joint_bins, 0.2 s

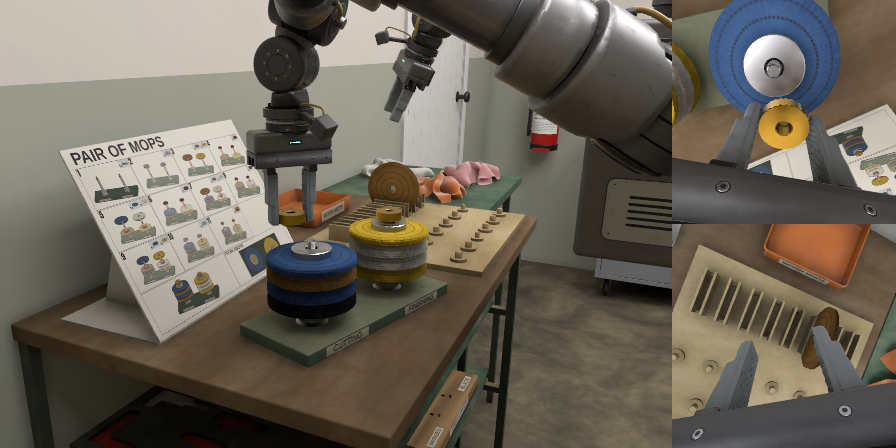R joints 135 46 -120 114 -71 8 -61, 552 -335 271, 41 0 -91, 53 -81 24, 50. L joints 121 23 -118 106 -68 24 130, 511 186 174, 0 0 -100, 65 76 0, 41. Torso joints 713. Camera 93 914 405, 41 -87 -28, -90 -43 0

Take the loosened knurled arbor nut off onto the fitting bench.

128 128 128 128 128 128 128 117 127 115 118 100 133 136 36 72 128
